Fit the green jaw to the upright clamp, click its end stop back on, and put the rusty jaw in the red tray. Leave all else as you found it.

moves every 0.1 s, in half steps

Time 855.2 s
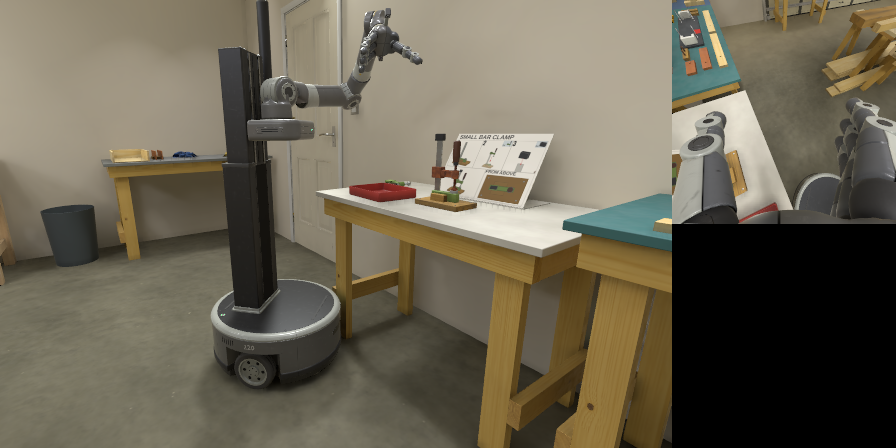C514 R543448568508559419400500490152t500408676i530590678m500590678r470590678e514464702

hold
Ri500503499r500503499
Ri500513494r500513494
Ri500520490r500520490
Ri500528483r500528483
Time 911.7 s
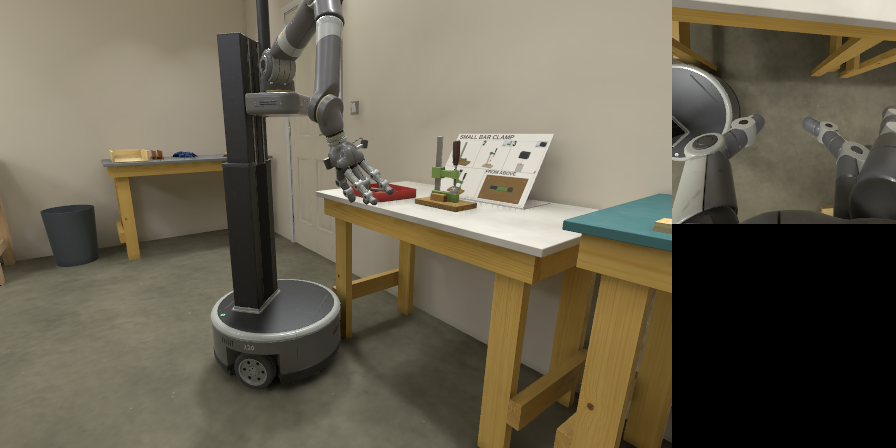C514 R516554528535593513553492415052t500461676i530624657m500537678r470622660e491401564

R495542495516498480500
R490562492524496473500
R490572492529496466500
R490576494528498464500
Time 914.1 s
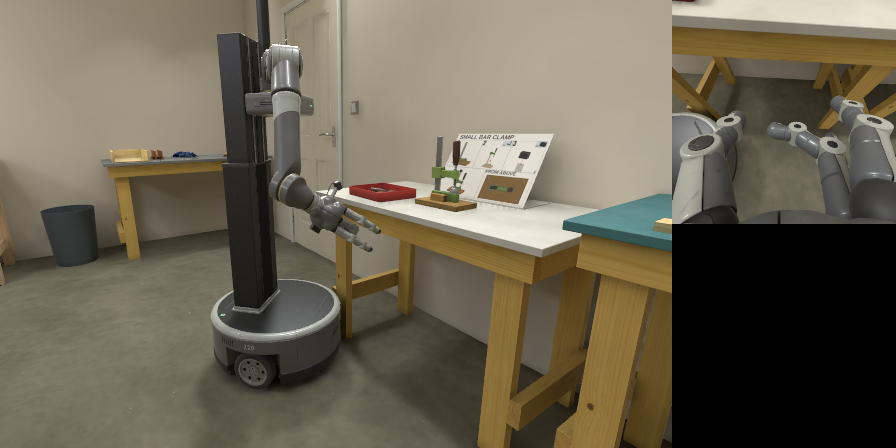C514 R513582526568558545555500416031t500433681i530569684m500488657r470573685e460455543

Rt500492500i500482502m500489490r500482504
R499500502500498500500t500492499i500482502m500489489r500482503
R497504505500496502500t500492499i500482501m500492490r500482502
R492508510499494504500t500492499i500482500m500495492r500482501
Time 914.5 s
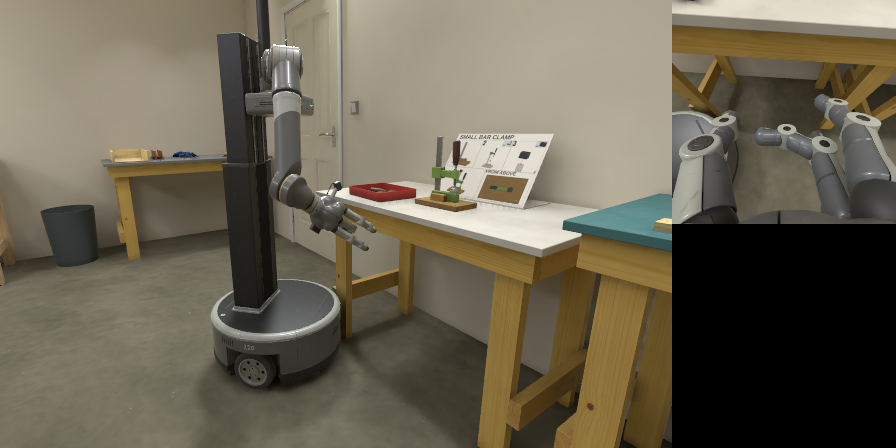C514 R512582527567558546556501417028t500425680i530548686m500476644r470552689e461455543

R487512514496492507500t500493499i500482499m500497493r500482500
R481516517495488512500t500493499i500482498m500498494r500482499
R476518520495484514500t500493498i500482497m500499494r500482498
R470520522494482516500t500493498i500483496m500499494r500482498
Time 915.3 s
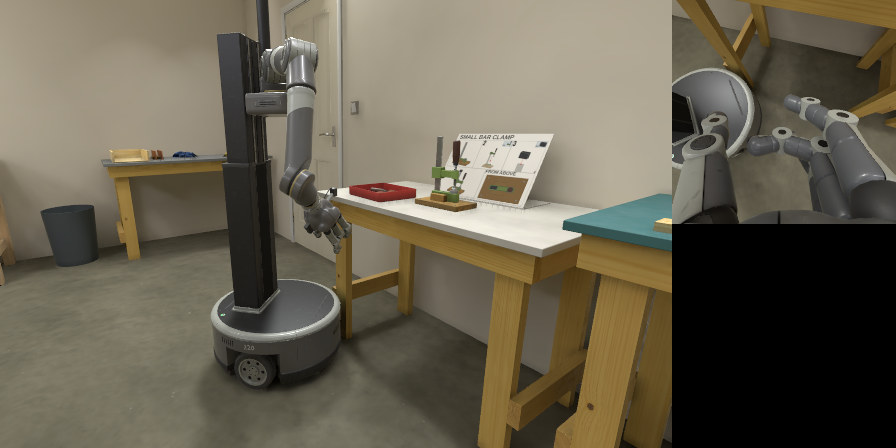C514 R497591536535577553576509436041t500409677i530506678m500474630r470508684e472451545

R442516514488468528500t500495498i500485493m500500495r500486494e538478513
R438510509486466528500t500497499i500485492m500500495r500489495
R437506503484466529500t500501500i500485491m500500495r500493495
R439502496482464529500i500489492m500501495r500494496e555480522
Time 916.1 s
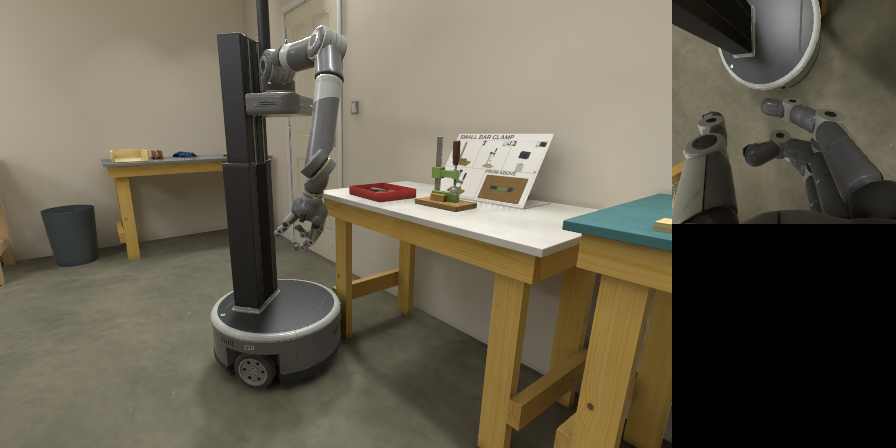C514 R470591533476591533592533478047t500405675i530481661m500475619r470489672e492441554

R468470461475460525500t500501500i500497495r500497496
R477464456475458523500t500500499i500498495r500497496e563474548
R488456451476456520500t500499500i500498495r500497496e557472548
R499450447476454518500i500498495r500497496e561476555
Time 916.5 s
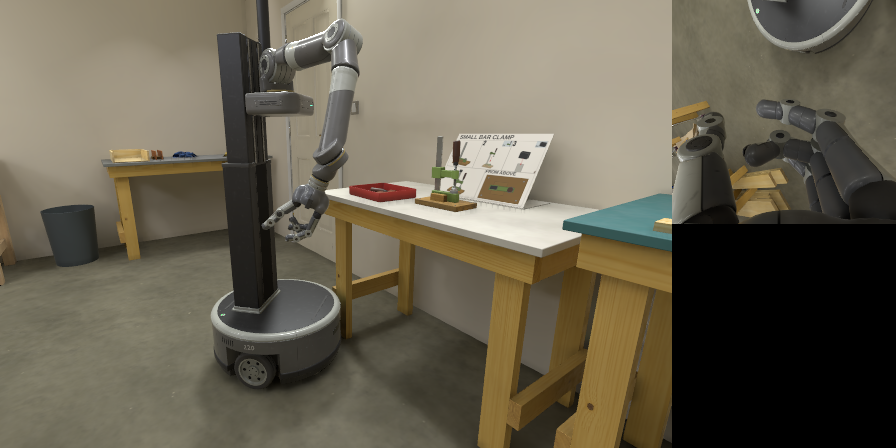C514 R465582522456589506590544500047t500405675i530478654m500475619r470485667e505435564

R511446444475454516500t500499500i500498495r500497496e563478563
R525440444474454512500t500502501i500498495r500497495e560472568
R536436446476454510500i500498495r500497495e556474569
R547432449477454508500t500501501i500498495r500497495e553474572
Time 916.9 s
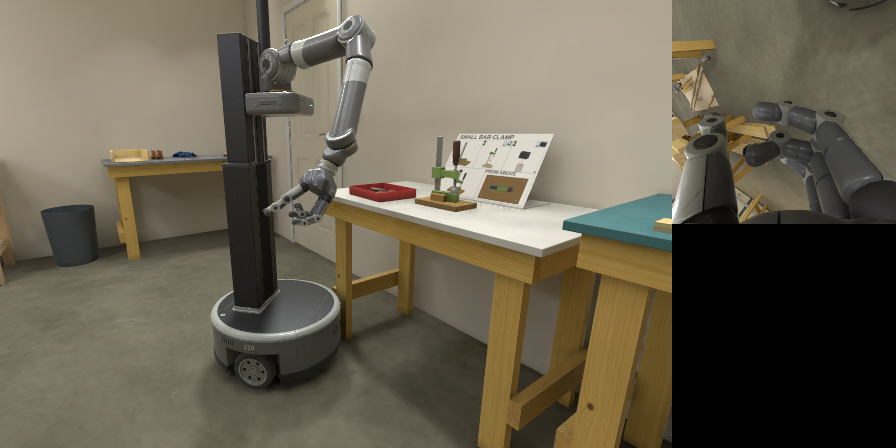C514 R469571510452585477583552519047t500405675i530476649m500475619r470482662e517428577

R557430455479454505500i500499495r500497495e550474576
R567428463480456503500i500499495r500498495e546476579
R574428474482456500500t500501500i500499495r500498495e543476584
R579430485485456498500t500502500i500499495r500498495
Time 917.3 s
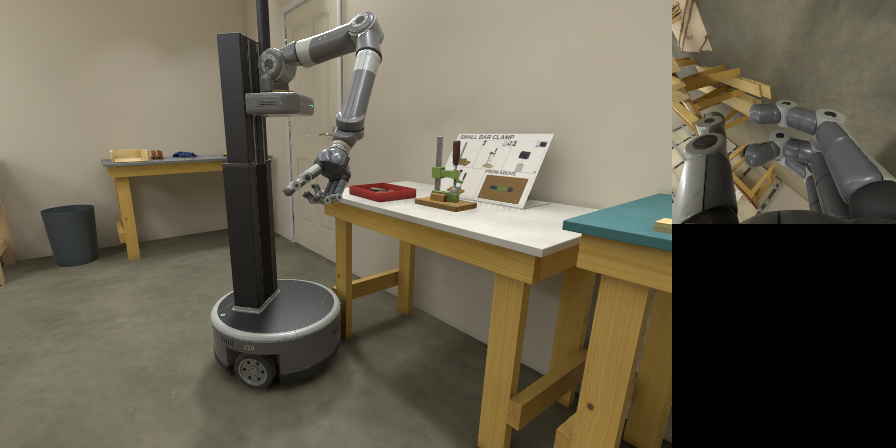C514 R486553501465578448571558540045t500406676i530474642m500475619r470478655e526422593

R582432498489458497500i500499495r500498495
R583436511493460498500i500499495r500498495
R584440523497460495500i500500495r500498495e523476585
R580444534499462494500t500499500i500500495r500498495e519478586
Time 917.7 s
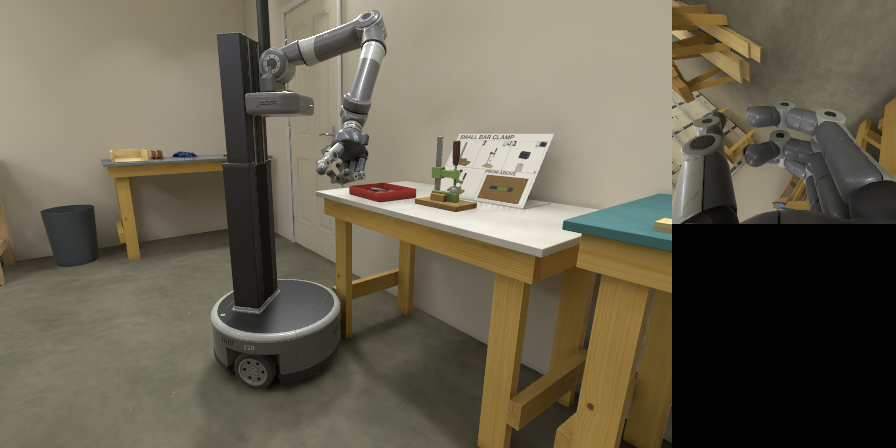C514 R505539504486577438558557558044t500408676i530473636m500475619r470476649e531415611

R575450545503464495500i500500495r500499495e512476582
R569454555505466495500i500500495r500499495e507478581
R561460563509468496500i500500495r500499495e503476578
R556462569512470497500i500500495r500499495e497474573
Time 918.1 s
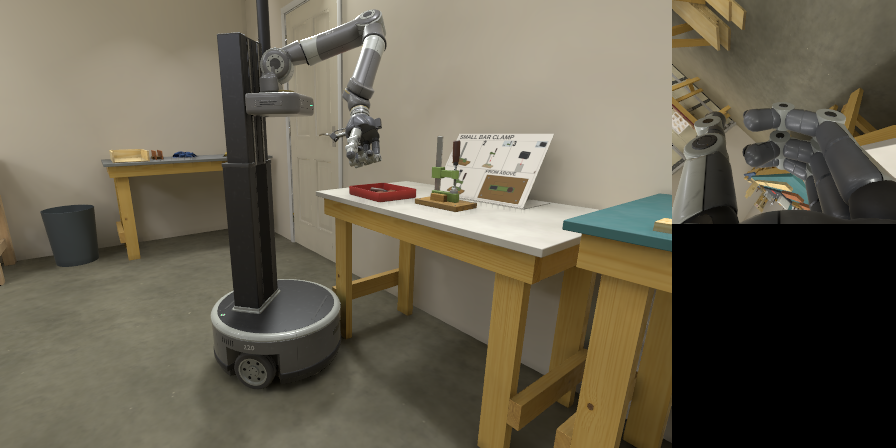C514 R520529517504580441542552574044t500407676i530473629m500475619r470474642e533409628

R549468572512472497500i500500495r500499495e495476571
R543470574512472499500i500500495r500499495e494480567
R537474575513472501500i500501495r500499495e491482564
R533476576513474501500i500501495r500500495e488484561
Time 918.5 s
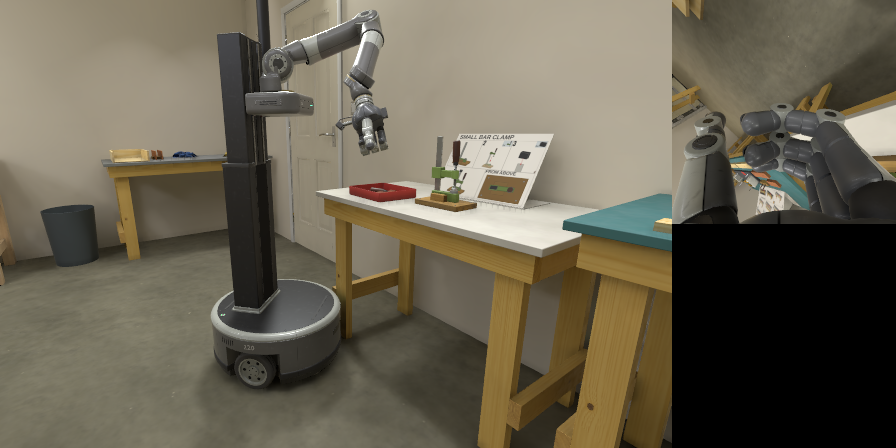C514 R530523534516585451526545586044t500407676i530474623m500475619r470473636e531404644

R530478573513476501500i500501495r500500495e487486557
R526478572513476501500r500500495e486486553
R523480568511476503500r500500495e485492549
R520482563511478503500r500500495e485492547
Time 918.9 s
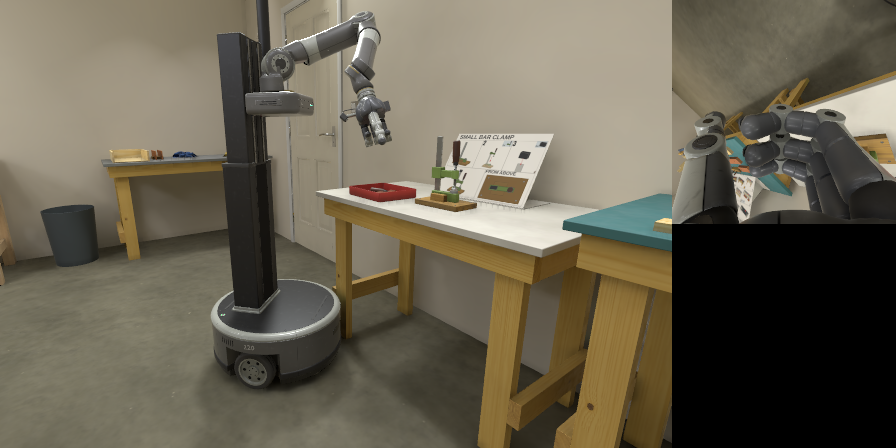C514 R535518550523589462508538592044t500407676i530475619m500475619r470473630e528402657

R517482560509478504500r500500495e484492543
R516484556509478502500r500500495e485494541
R513484552509482502500r500501495e486496536
R510486549507484502500r500501495e486496534
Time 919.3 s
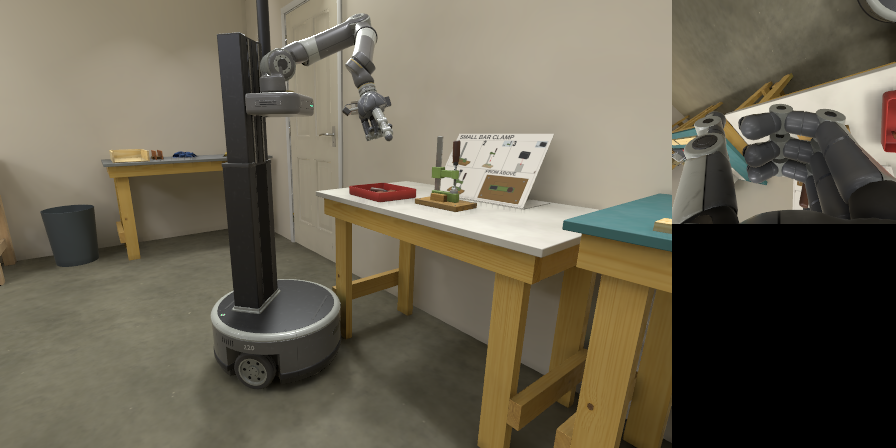C514 R538514563526592471494532595044t500407676i530475619m500475619r470474623e525401667

R509486545507484502500r500501495e487496530
R506488540507484502500e488496526
R503490536505486503500e487496524
R504492532505488503500e491500521
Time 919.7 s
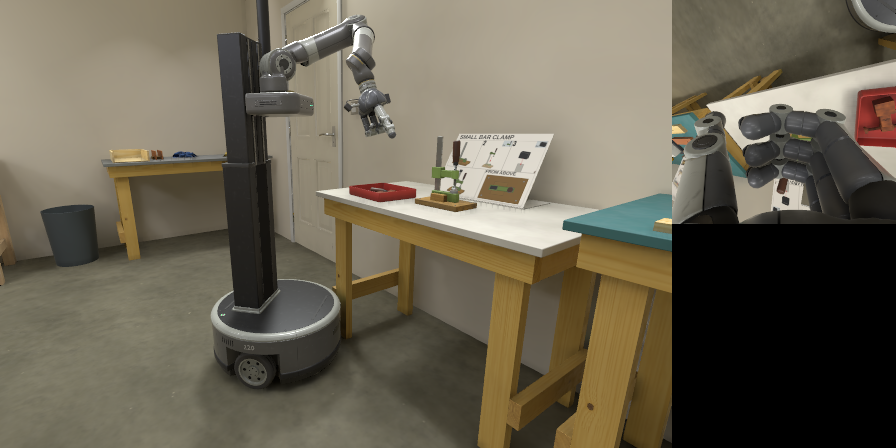C514 R539512572527594477483528594044t500407676i530475619m500475619r470475619e522400674

R503492528504490501500e492498516
R501494520502492501500e491496513
R500494516502494501500e494498510
R501496512502496501500e496500507
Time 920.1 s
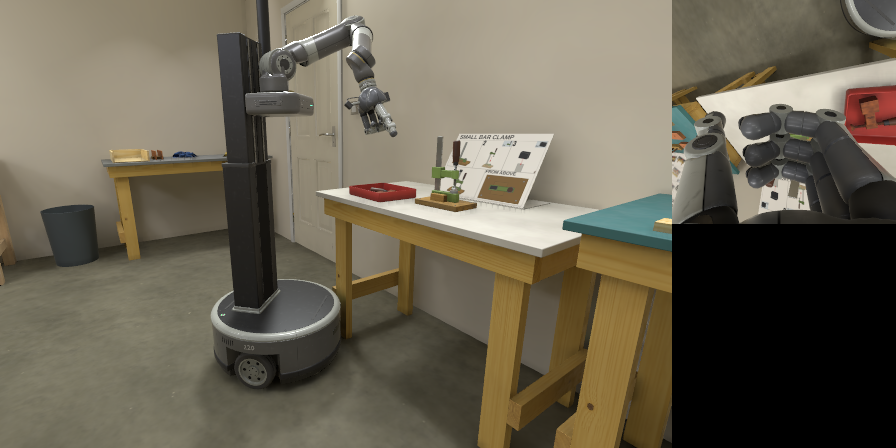C514 R540510577527594480477526594044t500407676i530475619m500475619r470475619e520400678

R502498508e497498503
hold
hold
hold
hold
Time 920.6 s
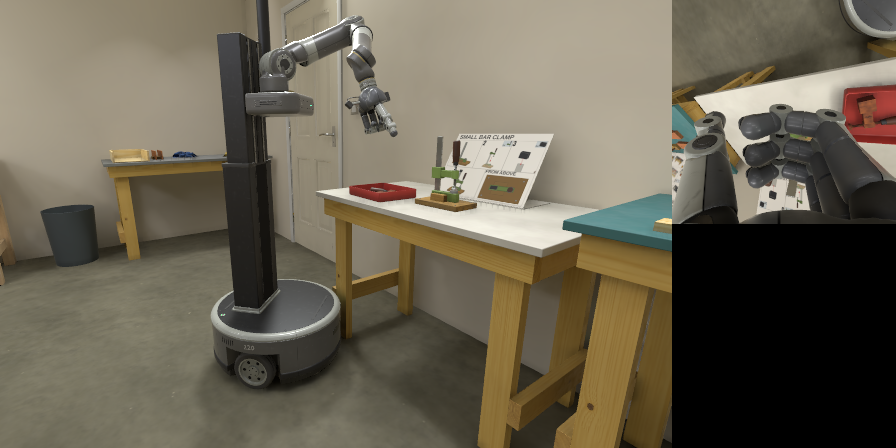C514 R540510577527594481477526594044t500407676i530475619m500475619r470475619e519399678

B498500495
B494500484
B488500469
R495498497 B482501455
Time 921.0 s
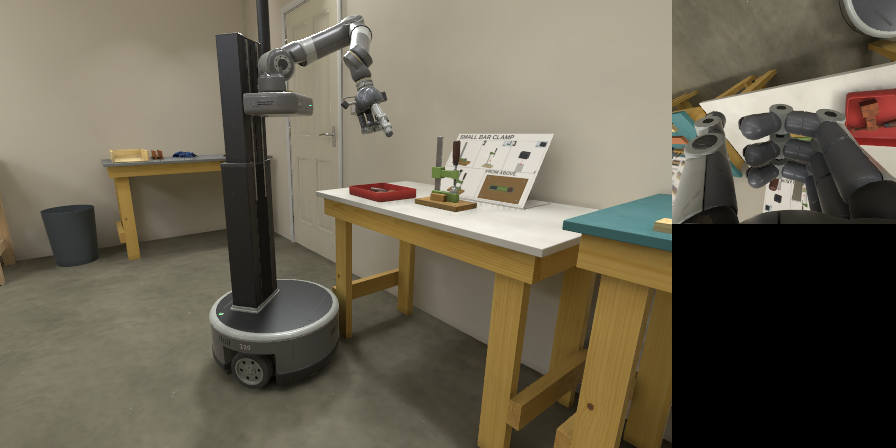C514 R535510573526594480481526595044t500407676i530475619m500475619r470475619e518399675

B478501444
B475501437
R500500500 B473502431
B471502427
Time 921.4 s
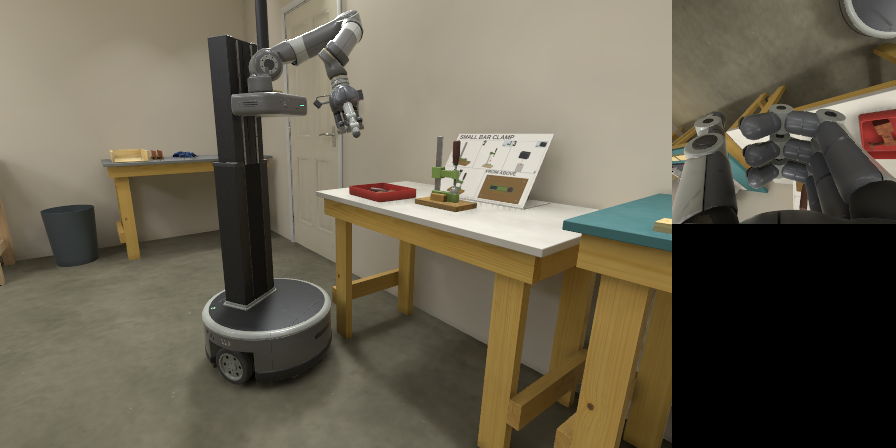C514 R509510557521594475499526597044t500407676i530475619m500475619r470475619e513399660

B472502429
B474502434
B476501441
B480501451
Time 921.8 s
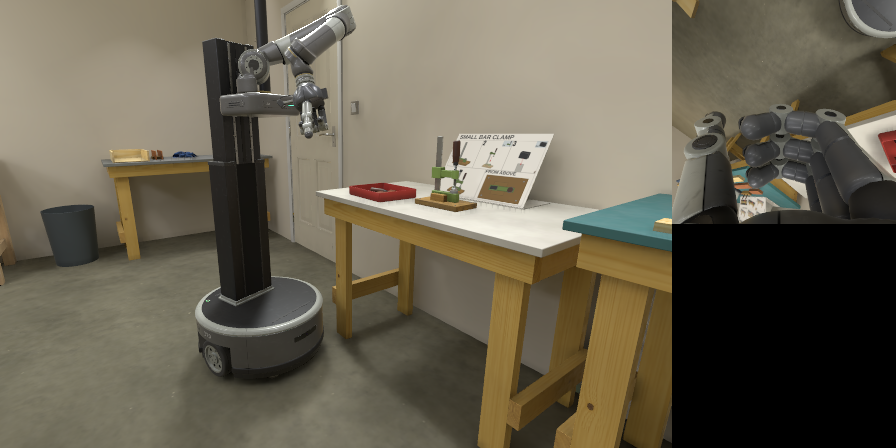C514 R479510546516594471519525595044t500407676i530475619m500475619r470475619e504399646

B485501462
B490500475
R503502500 B496500490
R504500502 B500500493
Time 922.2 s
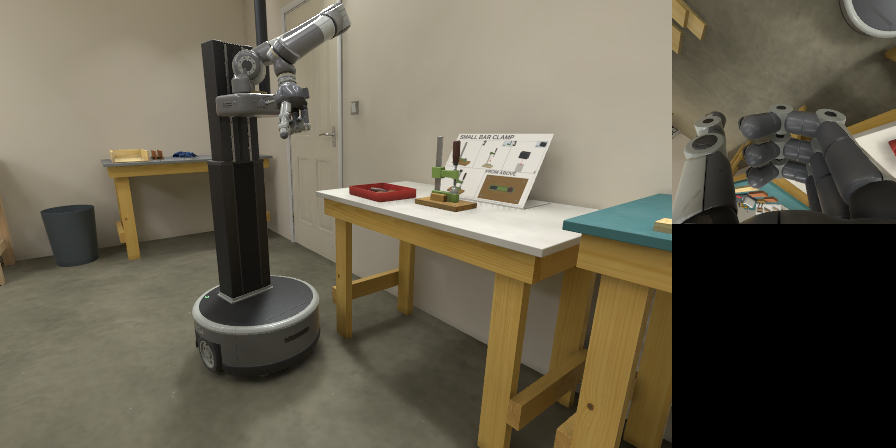C514 R467510543514594470527525593044t500407676i530475619m500475619r470475619e500399641

B500500485
B500500472
R496500499 B500500461
B500500452
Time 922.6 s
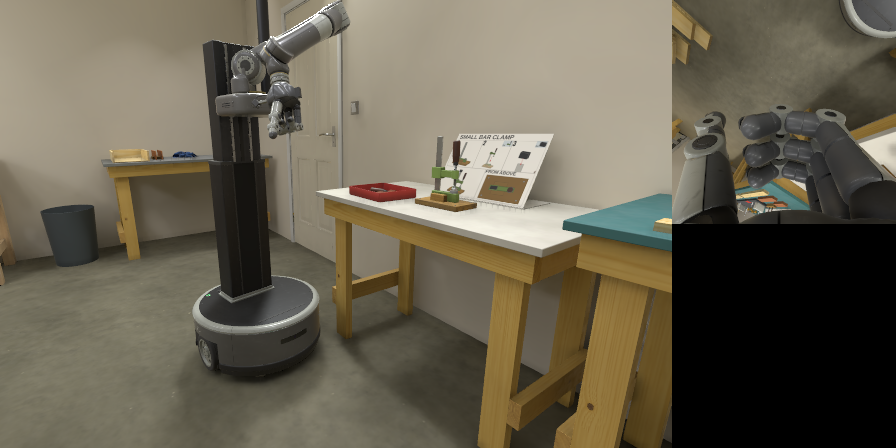C514 R460510540512594469532526591044t500407676i530475619m500475619r470475619e498399634

B500500444
B500500436
R498500499 B500500430
B500500426
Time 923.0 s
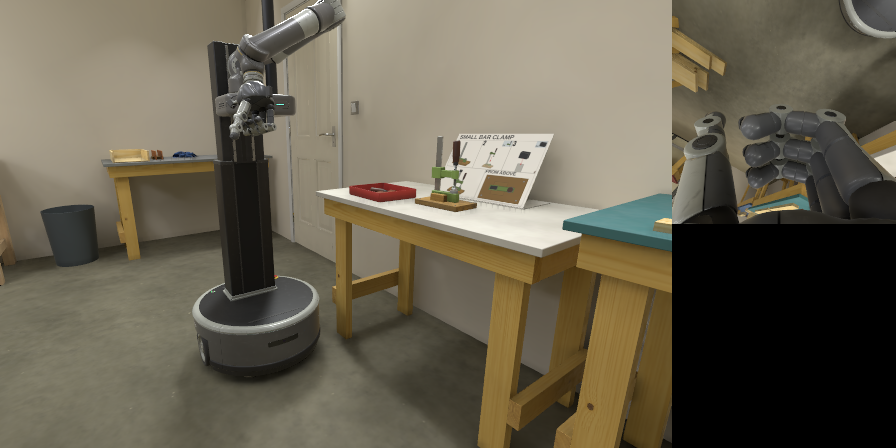C514 R435510530505594467550526582044t500407676i530475619m500475619r470475619e492399615

R498500499 B500500423
B500500422
B500500424
B500500427
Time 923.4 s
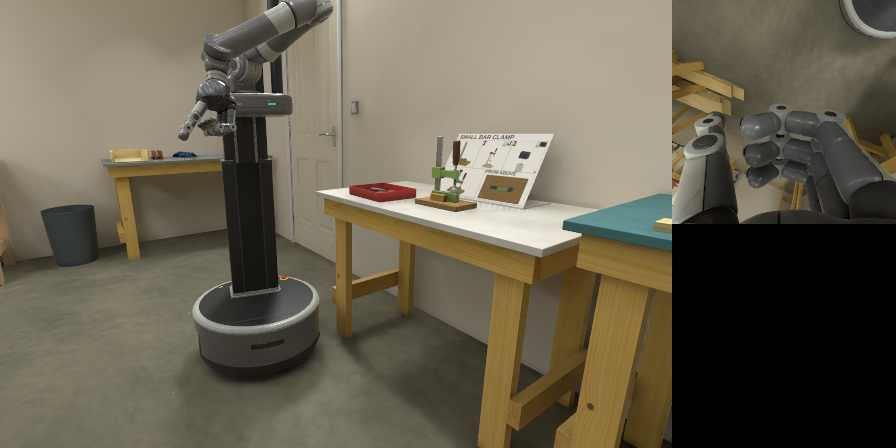C514 R404510525498594467568526568044t500407676i530475619m500475619r470475619e480399595

B500500430
B500500436
B500500444
B500500453
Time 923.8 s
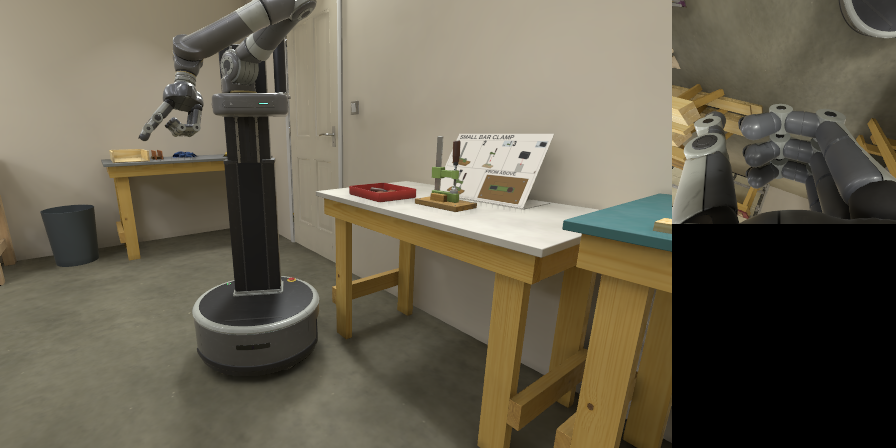C514 R379510527491594468581525554044t500407676i530475619m500475619r470475619e467399580

R502500502 B500500462
R502500500 B500500473
R502500500 B500500484
R504500500 B501500494
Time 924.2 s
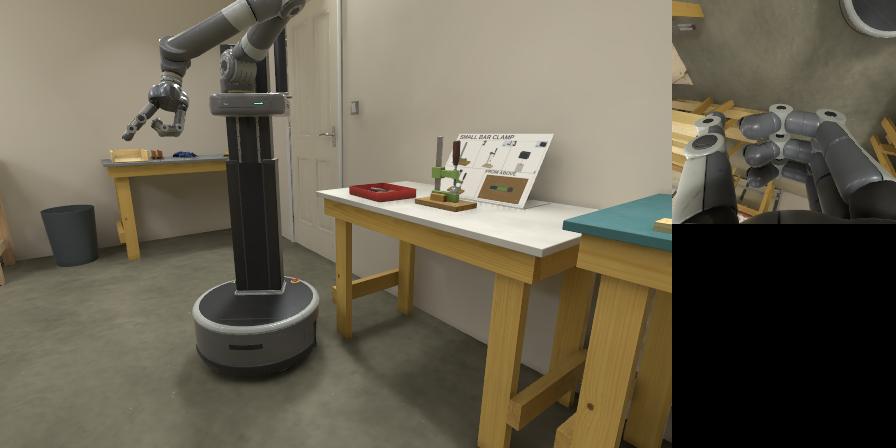C514 R368510530488594469585525546044t500407676i530475619m500475619r470475619e460399575

B505500500
B512500501
B520500501
B528500500
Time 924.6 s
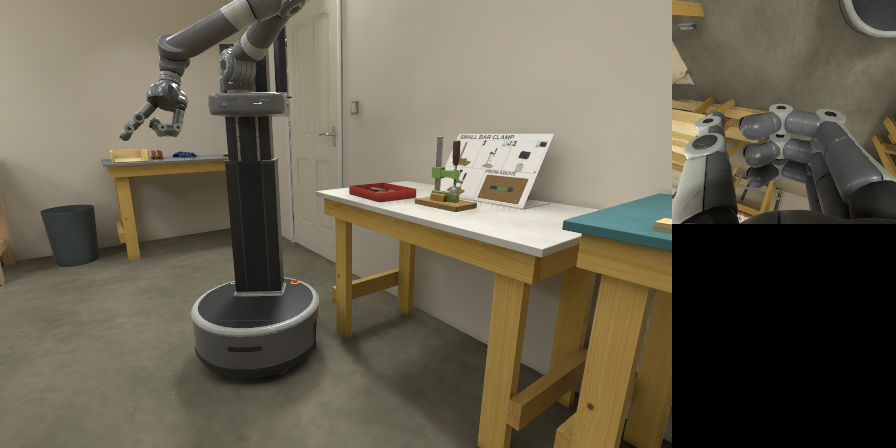C514 R368510527488594469585526546044t500407676i530475619m500475619r470475619e461399570

B535500500
B542500500
B548500500
B553500500
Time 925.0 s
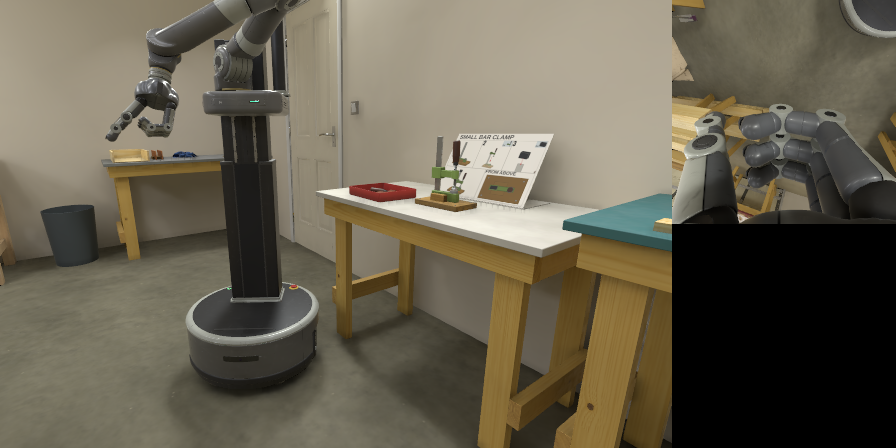C514 R368510507488594469585526546044t500407676i530475619m500475619r470475619e461399552

B558500500
B562501501
B566501501
B569500498
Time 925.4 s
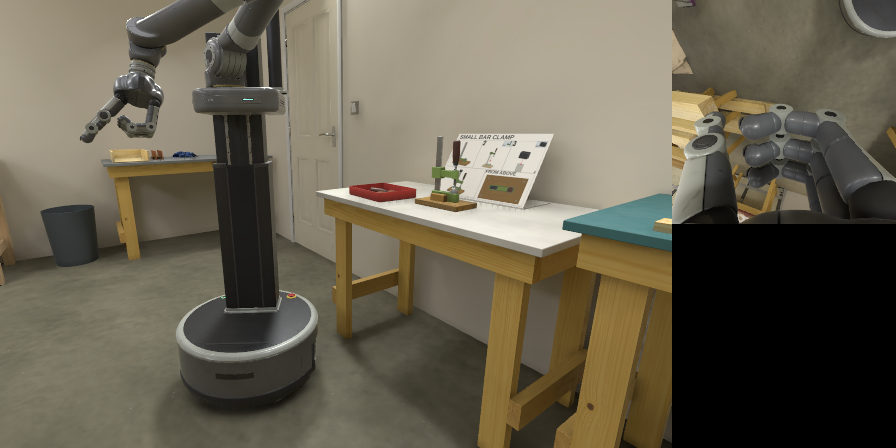C514 R370510480488594469585526547044t500407676i530475619m500475619r470475619e462399526

B570500497
B570500500
B570500501
B570500500
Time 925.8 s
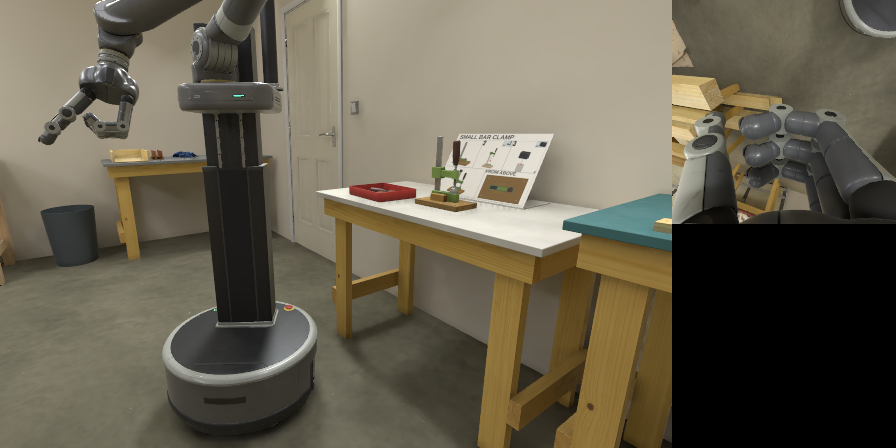C514 R369510453488594469585526546044t500407676i530475619m500475619r470475619e462399494

B568500500
B565500500
B561500500
B557500500
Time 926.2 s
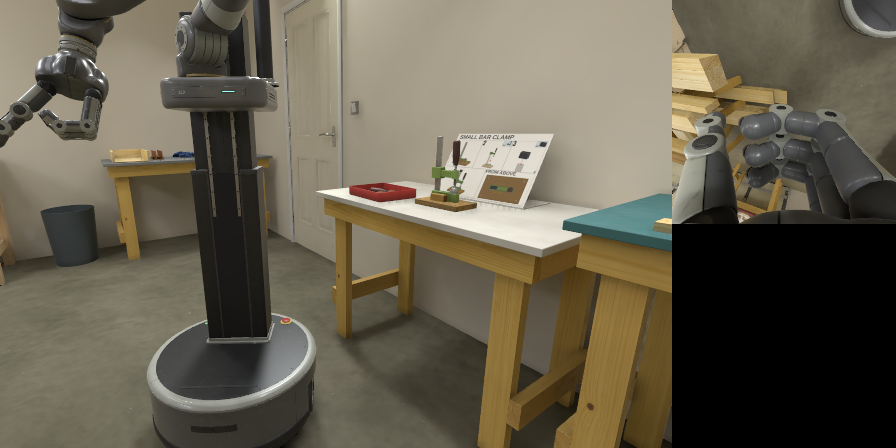C514 R370510420488594469585526546044t500407676i530475619m500475619r470475619e462399465

B552500500
B546500500
B540500500
B533500500
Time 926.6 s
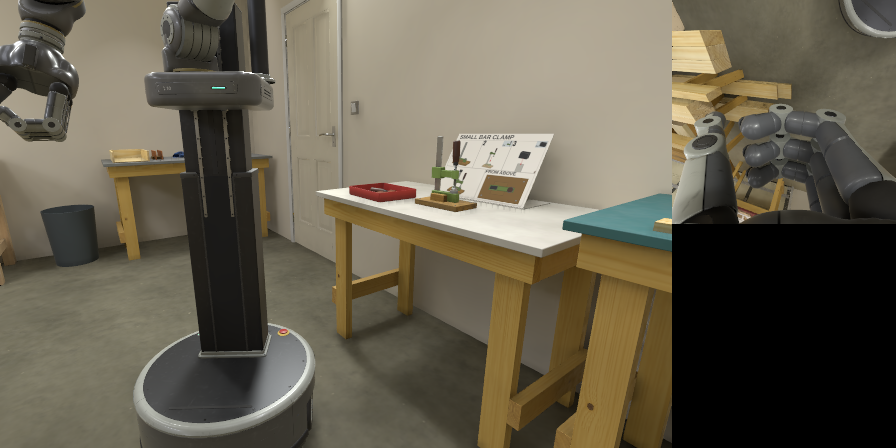C514 R370510399488594469585526546044t500407676i530475619m500475619r470475619e463399445

B526500500
B519500500
B511500501
hold
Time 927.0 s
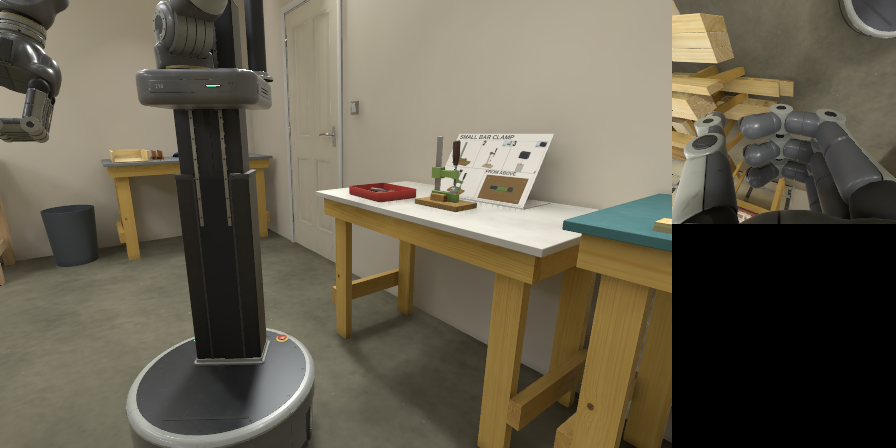C514 R370510390488594469585526546044t500407676i530475619m500475619r470475619e463399436

B500500505
B500500511
B500500517
R500500498 B500500523
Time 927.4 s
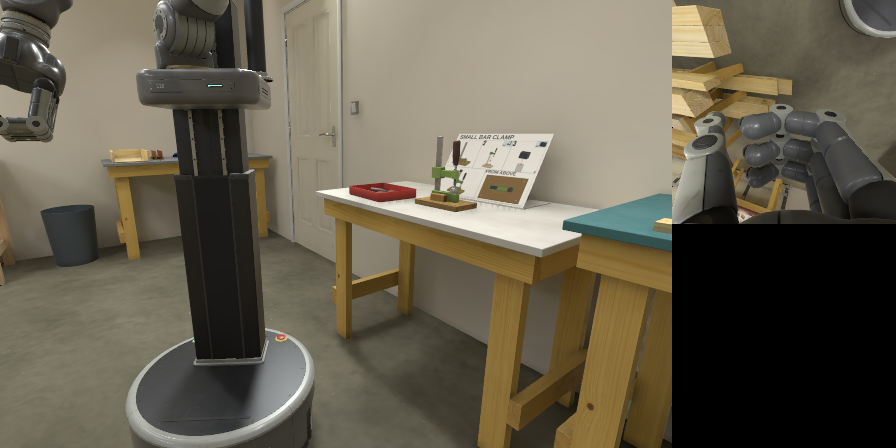C514 R374510389489594469584526549044t500407676i530475619m500475619r470475619e465399437

B500500529
B500500535
R502500500 B500500540
B500500545
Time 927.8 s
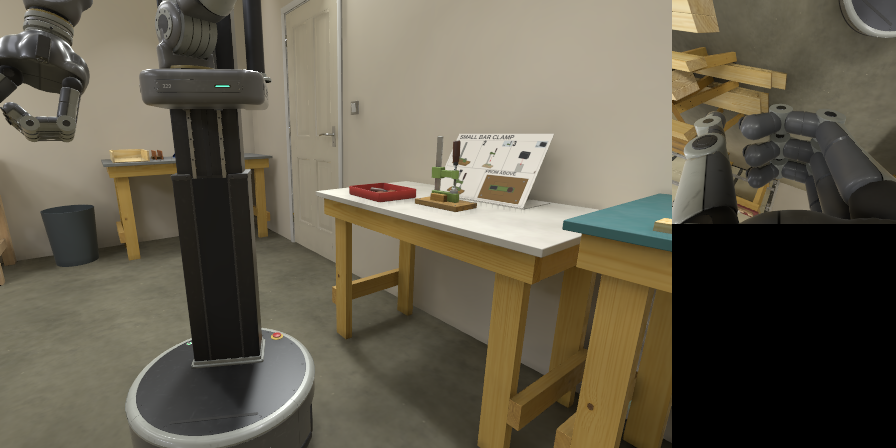C514 R385510387492594468579526556044t500407676i530475619m500475619r470475619e473399444

B500500551
B500500556
B500500560
B500500564
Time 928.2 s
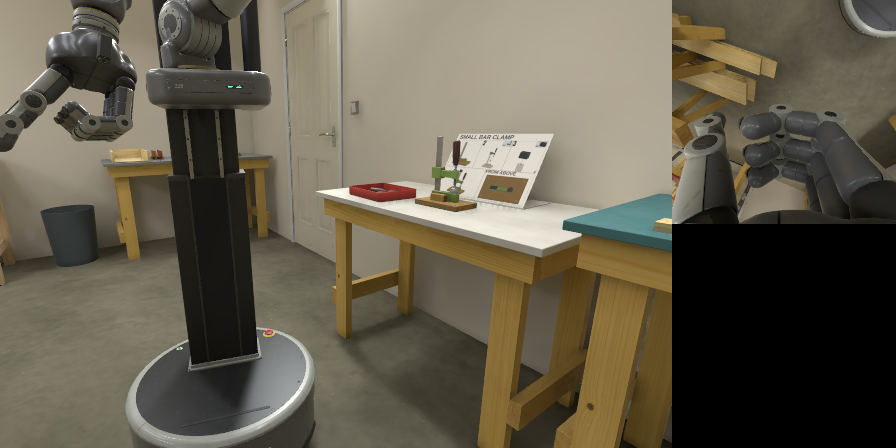C514 R409510386498594467567526569044t500407676i530475619m500475619r470475619e484399457

R502500501 B500500568
B500500571
B500500575
B500501577
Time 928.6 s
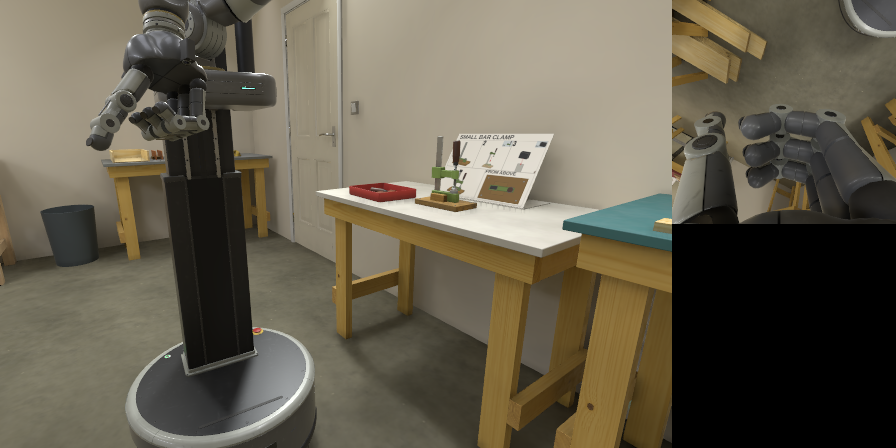C514 R437510390505594468551526582044t500407676i530475619m500475619r470475619e495399476

B500501579
B500501582
B500501583
R500498500500498500500 B500501583
